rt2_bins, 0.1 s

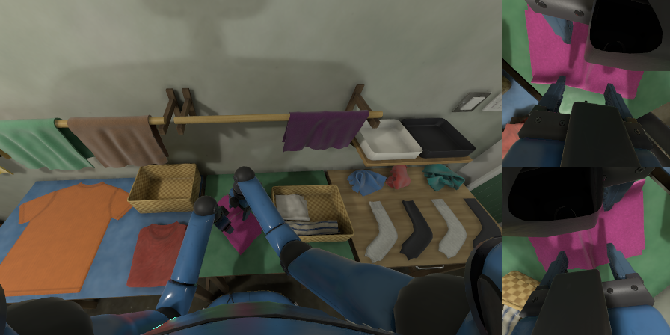R 489 32 834, -14 15 -98, 73 68 0, 75. L 434 95 834, 14 -15 -98, -73 -68 0, 75. Base. Head -3 52. Camera 106 -4 1626, 62 -3 -78, -5 -100 0

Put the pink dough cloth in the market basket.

0 129 128 124 128 128 128 50 129 127 124 128 126 126 51 128 128 128 128 128
